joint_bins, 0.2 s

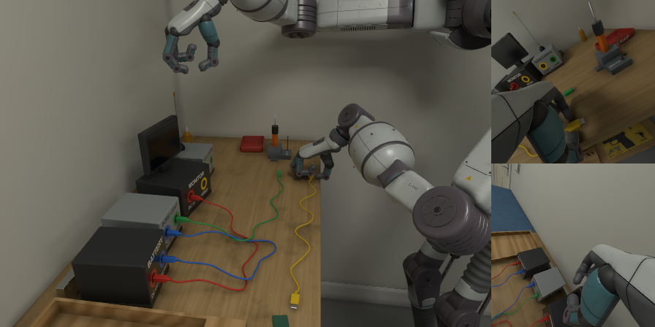R joints 94 28 -67 89 60 -83 42, 803 -26 411, -1 0 -100, 97 24 -1, 11, tips 24 36 134, 26 80 135, 9 54 92. L joints 48 14 -82 113 3 -89 71, 452 -202 -1, 4 -2 -100, -96 26 -5, 15, tips 24 -33 133, 26 -83 135, 9 -54 92. Torso joints 555. Base. Camera 798 870 594, -11 -90 -43, -99 14 -3

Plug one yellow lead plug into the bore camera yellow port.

128 128 128 128 128 128 128 23 128 128 128 128 128 128 128 128 128 128 128 128 128 128 128 128 20 128 125 127 128 132 128 128 128 128 128 128 128 128
